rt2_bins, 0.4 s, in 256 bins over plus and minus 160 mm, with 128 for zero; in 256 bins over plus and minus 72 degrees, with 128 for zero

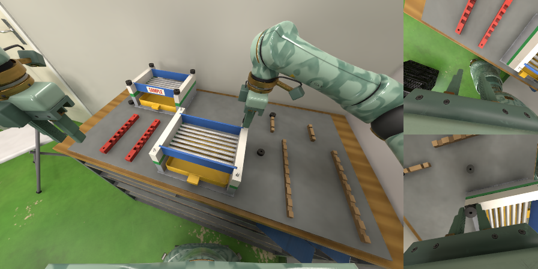R 501 -149 146, 1 1 -100, -95 31 0, 25. L 375 300 219, 1 0 -100, -2 -100 0, 36. Base. Head 0 50. Camera 183 0 455, 64 0 -77, 0 -100 0

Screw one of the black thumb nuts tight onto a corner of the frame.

0 128 128 127 128 128 118 212 128 128 128 128 128 128 172 128 128 128 128 128
